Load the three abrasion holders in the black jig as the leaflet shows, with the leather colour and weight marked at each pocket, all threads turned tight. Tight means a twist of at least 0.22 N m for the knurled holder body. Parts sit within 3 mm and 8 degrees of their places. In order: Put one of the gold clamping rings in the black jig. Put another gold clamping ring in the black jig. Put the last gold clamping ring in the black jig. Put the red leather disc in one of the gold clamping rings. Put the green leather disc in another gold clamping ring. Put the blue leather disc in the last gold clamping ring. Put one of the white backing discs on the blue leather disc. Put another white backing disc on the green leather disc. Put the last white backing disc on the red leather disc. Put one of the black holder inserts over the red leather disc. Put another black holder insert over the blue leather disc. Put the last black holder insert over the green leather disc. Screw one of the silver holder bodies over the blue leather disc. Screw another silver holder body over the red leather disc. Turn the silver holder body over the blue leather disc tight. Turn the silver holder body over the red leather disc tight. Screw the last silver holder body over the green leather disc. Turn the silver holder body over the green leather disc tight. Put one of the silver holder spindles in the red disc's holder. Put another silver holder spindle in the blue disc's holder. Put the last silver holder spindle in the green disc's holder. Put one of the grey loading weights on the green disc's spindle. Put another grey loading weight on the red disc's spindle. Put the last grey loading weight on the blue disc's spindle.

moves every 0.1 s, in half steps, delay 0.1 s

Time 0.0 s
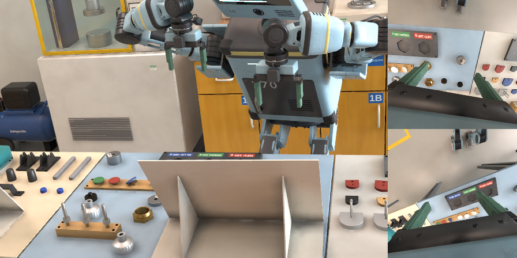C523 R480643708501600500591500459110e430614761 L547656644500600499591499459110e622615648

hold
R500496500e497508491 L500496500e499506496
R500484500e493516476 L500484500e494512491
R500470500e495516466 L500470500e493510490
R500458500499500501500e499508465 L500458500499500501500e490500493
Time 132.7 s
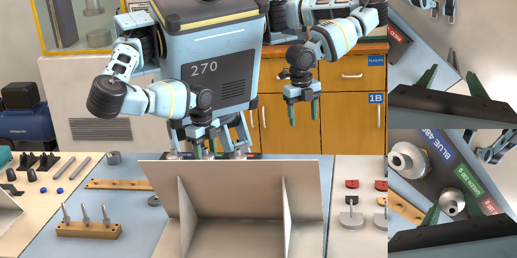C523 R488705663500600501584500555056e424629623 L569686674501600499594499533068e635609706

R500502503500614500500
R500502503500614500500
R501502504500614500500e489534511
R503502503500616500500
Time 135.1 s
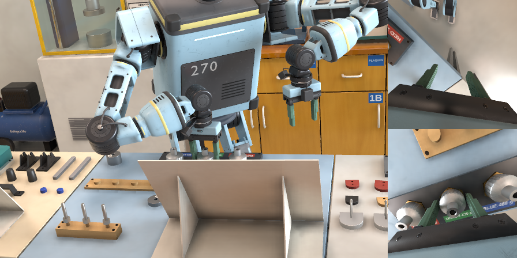C523 R488706664499600501406499534064e414664642 L569686674501600499594499533068e635609706

R501500501501424499500
R501500501501402499500e503466475
R501500501500392500500
R500500500500388500500
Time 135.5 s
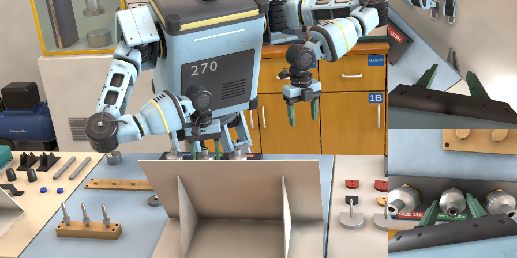C523 R488706664500600501403500477064e416657637 L569686674501600499594499533068e635609706

R500500500501386499500
R500498500501386499500e507462476
R500498500500386500500
R500500500500384500500
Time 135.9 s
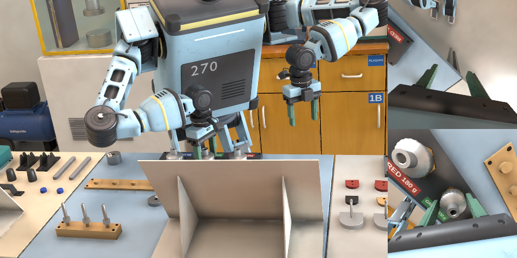C523 R488706664500600501455501411064e417650632 L569686674501600500594499533068e635609706

R501500501501384501500
R501500501501386501500e512464480
R500500500501386499500
R500498500501386499500
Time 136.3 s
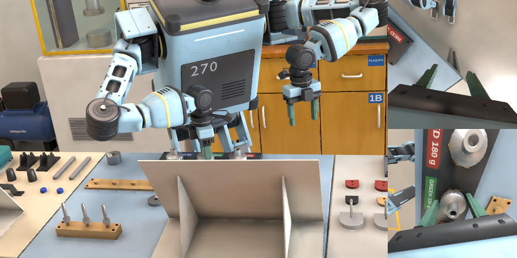C523 R488706664499600501539501408064e419643628 L569686674501600499594499533068e635609706

R500500500500386500500e513464485
R500500500500386500500
R500500500500386500500
R500500500501386501500
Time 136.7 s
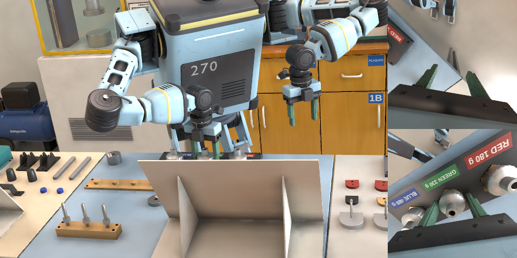C523 R488706664500600501596500470064e422635625 L569686674501600499594499533068e635609706

R500498500501384501500e520462486
R501498501501384499500
R501500501501386499500
R500500500500386500500e521460490
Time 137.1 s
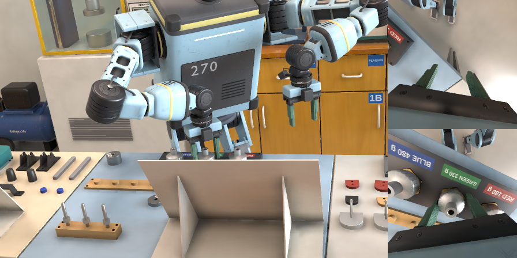C523 R488706664500600501584499554064e426628623 L569686674501600499594499533068e635609706

R500500500500384500500
R500500500500386500500
R500500500500392500500
R500498500500414500500e523466495
